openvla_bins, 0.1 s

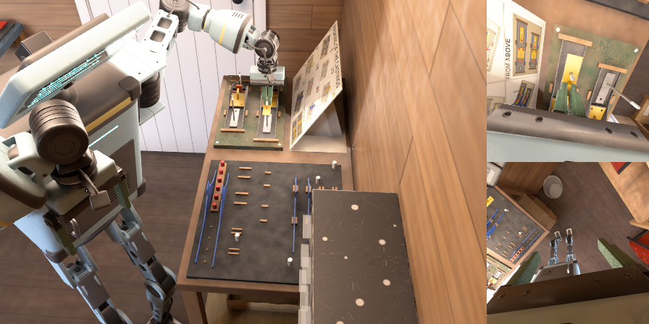R -248 105 812, 5 71 70, -61 58 -54, 110. L 83 -212 1633, 3 77 64, -99 -4 10, 5. Base. Camera 1124, -5 -71 -70

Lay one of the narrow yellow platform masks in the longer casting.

128 128 128 128 128 128 255 129 136 136 128 128 128 0 128 128 128
